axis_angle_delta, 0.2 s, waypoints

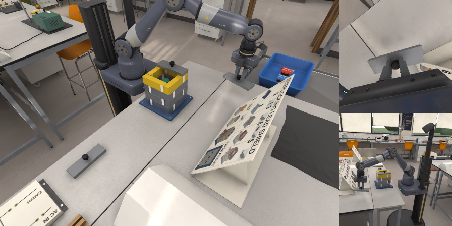R 626 187 122, 0 -1 -100, 98 -22 0, 21. Base. Camera 820 -595 644, -44 54 -72, 79 61 -3

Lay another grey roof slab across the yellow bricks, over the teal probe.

position: -4.6 -1.5 2.5; rotation: 0.05 0.33 0.94 1.6; gripper: 0.0
base: 0.0 0.0 0.0
